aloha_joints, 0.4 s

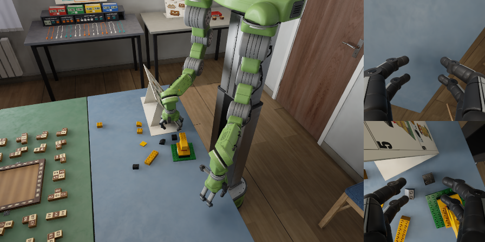R joints -32 -34 59 67 125 136 23, 308 -77 112, -17 -19 -97, -74 67 0, 62, tips 19 -39 147, 18 39 147, -18 39 147, -18 -38 147. L joints 34 -11 40 70 138 123 112, 402 418 120, 0 0 -100, -99 -16 0, 53, tips 19 35 146, 18 -35 146, -18 -34 146, -18 35 147. Torso joints 847. Base. Camera 876 850 1074, -43 -63 -65, -84 55 2
[0.602, -0.190, 0.703, 1.217, 2.400, 2.146, 1.952, 0.42, 0.019, 0.035, 0.146, 0.018, -0.035, 0.146, -0.018, -0.034, 0.146, -0.018, 0.035, 0.147, -0.557, -0.592, 1.036, 1.171, 2.179, 2.366, 0.395, 0.49, 0.019, -0.039, 0.147, 0.018, 0.039, 0.147, -0.018, 0.039, 0.147, -0.018, -0.038, 0.147, 0.847, 0.000, 0.000, 0.000]

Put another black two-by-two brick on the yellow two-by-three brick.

[0.603, -0.190, 0.702, 1.216, 2.401, 2.143, 1.953, 0.43, 0.019, 0.035, 0.146, 0.018, -0.035, 0.147, -0.018, -0.034, 0.146, -0.018, 0.034, 0.147, -0.577, -0.571, 0.839, 1.213, 2.323, 2.158, 0.558, 0.49, 0.019, -0.039, 0.147, 0.018, 0.039, 0.147, -0.018, 0.039, 0.147, -0.018, -0.039, 0.147, 0.848, 0.000, 0.000, 0.000]
